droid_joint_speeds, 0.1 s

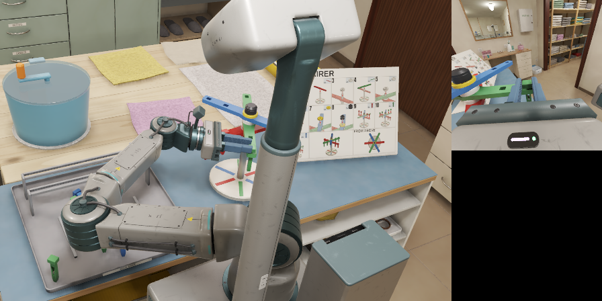R joints -57 99 -88 115 17 62 85, 405 -174 1062, -49 -87 -10, -87 49 -2, 21. Torso joints 587. Base. Camera -497 534 1901, 65 -46 -60, -51 -85 10

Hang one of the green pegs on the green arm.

[-0.01, 0.01, 0.00, 0.00, 0.00, 0.00, 0.01, 0.71, 0.000, 0.000, 0.000, 0.00]
